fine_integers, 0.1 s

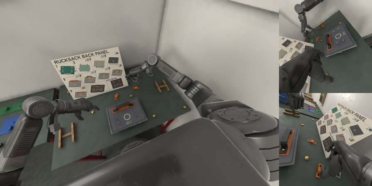R 503 -167 938, -11 22 -97, 55 83 13, 32, tips 15 14 108, 15 80 110, 6 44 74, -10 40 66, -21 39 60. L 360 151 958, 0 0 -100, -27 96 0, 55, tips 15 1 125, 15 -94 126, 6 -44 74, -10 -40 66, -21 -39 59. Base. Head -23 55. Camera 59 -29 1465, 53 -22 -82, -39 -92 0
50266,-16715,93824,-8351,-28343,-2734,3223,1527,1448,10838,1533,7982,10978,641,4359,7398,-976,4036,6610,-2141,3897,5963,36037,15111,95830,-4200,31095,32,5517,1534,118,12474,1507,-9424,12581,605,-4373,7436,-963,-4029,6565,-2143,-3902,5947,0,0,0,-3992,9594

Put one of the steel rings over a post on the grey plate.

53607,-21049,93341,-9788,-28257,-1905,3212,1517,1424,10842,1508,7996,10978,642,4398,7324,-978,4042,6618,-2122,3892,5966,36018,15110,95844,-4196,31087,30,5497,1560,88,12434,1515,-9386,12580,606,-4374,7446,-971,-4040,6509,-2107,-3905,5891,3,5,-3,-3985,9593
